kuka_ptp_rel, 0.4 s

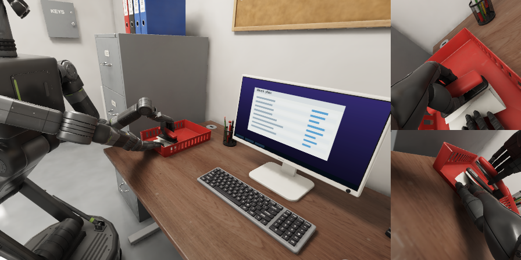R joints 74 -15 -123 65 27 -16 66, 390 272 701, 8 21 -97, 33 92 22, 30, tips 56 104 75, 27 143 97, 4 154 102, -18 145 97, -40 123 85. L joints 16 12 4 109 -18 -91 39, 478 380 799, 7 9 -99, -66 -74 -11, 16, tips 16 -30 123, 21 -63 125, 4 -59 125, -13 -59 121, -28 -65 109. Torso joints 267. Camera 749 -667 1285, -10 91 -39, 99 12 2

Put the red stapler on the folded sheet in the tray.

R: PTP_REL {A1 0.09, A2 0.02, A3 0.02, A4 0.09, A5 0.04, A6 -0.04, A7 0.01}
R: GRIP(29.1)
L: PTP_REL {A1 -2.05, A2 1.61, A3 -2.58, A4 0.02, A5 0.61, A6 0.77, A7 3.86}
L: GRIP(1.1)
